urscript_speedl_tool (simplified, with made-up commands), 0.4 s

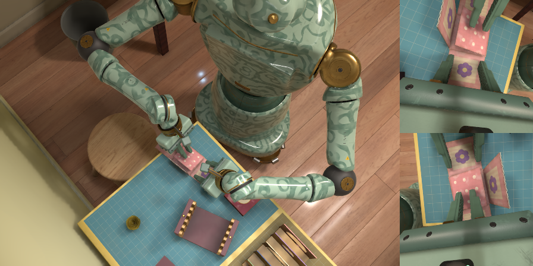R -44 1276 346, 31 89 -35, -63 -9 -77, 14. L 12 1293 289, -48 79 39, 63 0 78, 48. Base. Camera 1310, 0 95 30, 100 0 0

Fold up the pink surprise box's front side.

right: speedl(in_tool([0.023, -0.049, -0.046, 0.01, -0.01, 0.01]), a=5)
right: rq_move(222)
left: speedl(in_tool([0.012, -0.002, -0.015, 0.00, 0.00, 0.00]), a=5)
left: rq_move(143)
set_base([0.000, 0.000, 0.000])
